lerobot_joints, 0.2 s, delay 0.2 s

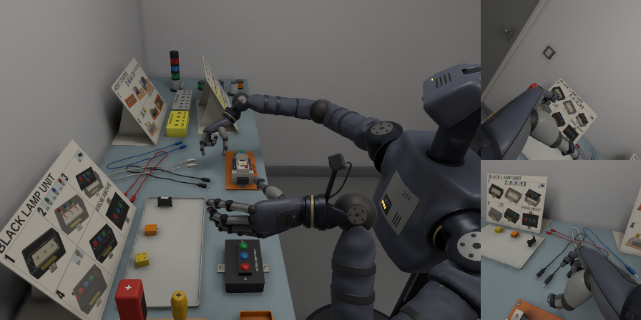R joints 63 72 -58 73 116 -58 -2, 590 -443 103, -1 56 -83, 100 3 1, 40, tips 15 9 124, 15 84 125, 6 44 74, -10 40 64, -21 39 59. L joints 53 27 -23 136 21 -92 120, 533 112 348, 63 -76 -17, -76 -64 4, 96, tips 15 12 123, 21 -106 124, 4 -106 125, -13 -107 122, -28 -104 102. Torso joints 601. Base. Camera 566 624 753, -6 -84 -54, -100 4 5
{"right_j1.pos": 63.3, "right_j2.pos": 72.5, "right_j3.pos": -57.9, "right_j4.pos": 72.7, "right_j5.pos": 115.7, "right_j6.pos": -57.7, "right_j7.pos": -1.7, "right_grip.pos": 42, "right_thumb_x.pos": 15.2, "right_thumb_y.pos": 8.7, "right_thumb_z.pos": 124.2, "right_index_x.pos": 15.2, "right_index_y.pos": 84.0, "right_index_z.pos": 125.2, "right_middle_x.pos": 6.3, "right_middle_y.pos": 43.8, "right_middle_z.pos": 73.9, "right_ring_x.pos": -10.0, "right_ring_y.pos": 40.2, "right_ring_z.pos": 63.9, "right_little_x.pos": -21.4, "right_little_y.pos": 38.7, "right_little_z.pos": 59.2, "left_j1.pos": 52.7, "left_j2.pos": 27.4, "left_j3.pos": -23.0, "left_j4.pos": 136.5, "left_j5.pos": 21.4, "left_j6.pos": -92.0, "left_j7.pos": 120.4, "left_grip.pos": 100, "left_thumb_x.pos": 15.1, "left_thumb_y.pos": 12.0, "left_thumb_z.pos": 123.1, "left_index_x.pos": 21.1, "left_index_y.pos": -105.7, "left_index_z.pos": 124.2, "left_middle_x.pos": 3.9, "left_middle_y.pos": -106.2, "left_middle_z.pos": 125.3, "left_ring_x.pos": -12.6, "left_ring_y.pos": -106.9, "left_ring_z.pos": 121.5, "left_little_x.pos": -28.1, "left_little_y.pos": -104.4, "left_little_z.pos": 102.2, "t1.pos": 600.5, "forward.pos": 0.0, "left.pos": 0.0, "turn_left.pos": 0.0}

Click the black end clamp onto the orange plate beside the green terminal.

{"right_j1.pos": 66.5, "right_j2.pos": 59.6, "right_j3.pos": -59.0, "right_j4.pos": 67.5, "right_j5.pos": 108.5, "right_j6.pos": -54.8, "right_j7.pos": 6.2, "right_grip.pos": 42, "right_thumb_x.pos": 15.2, "right_thumb_y.pos": 8.3, "right_thumb_z.pos": 124.2, "right_index_x.pos": 15.0, "right_index_y.pos": 84.7, "right_index_z.pos": 125.2, "right_middle_x.pos": 6.4, "right_middle_y.pos": 43.8, "right_middle_z.pos": 74.0, "right_ring_x.pos": -10.0, "right_ring_y.pos": 40.2, "right_ring_z.pos": 65.9, "right_little_x.pos": -21.1, "right_little_y.pos": 38.9, "right_little_z.pos": 58.7, "left_j1.pos": 52.6, "left_j2.pos": 27.4, "left_j3.pos": -22.9, "left_j4.pos": 136.4, "left_j5.pos": 21.4, "left_j6.pos": -91.9, "left_j7.pos": 120.4, "left_grip.pos": 100, "left_thumb_x.pos": 15.1, "left_thumb_y.pos": 12.0, "left_thumb_z.pos": 123.1, "left_index_x.pos": 21.1, "left_index_y.pos": -105.6, "left_index_z.pos": 124.2, "left_middle_x.pos": 3.9, "left_middle_y.pos": -106.2, "left_middle_z.pos": 125.3, "left_ring_x.pos": -12.6, "left_ring_y.pos": -106.9, "left_ring_z.pos": 121.5, "left_little_x.pos": -28.1, "left_little_y.pos": -104.4, "left_little_z.pos": 102.2, "t1.pos": 600.6, "forward.pos": 0.0, "left.pos": 0.0, "turn_left.pos": 0.0}
